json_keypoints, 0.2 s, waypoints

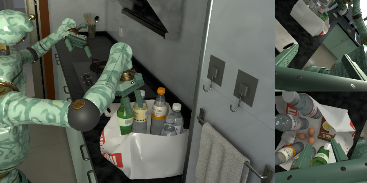R 552 -260 234, 25 -14 -96, -87 -46 -16, 47. L 433 279 301, 14 -88 -45, -84 -35 43, 110. Camera 226 -1153 729, 32 85 -41, 94 -33 5
{"right": {"points": [521.8, -242.6, 349.0, 581.3, -244.3, 239.6, 522.8, -275.2, 228.8]}, "left": {"points": [417.1, 384.8, 354.7, 379.0, 256.3, 328.6, 487.7, 301.2, 273.1]}}

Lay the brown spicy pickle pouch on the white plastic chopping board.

{"right": {"points": [542.2, -235.2, 321.2, 590.3, -242.6, 206.5, 527.7, -266.0, 201.3]}, "left": {"points": [417.0, 384.8, 354.9, 378.9, 256.4, 328.9, 487.6, 301.2, 273.3]}}
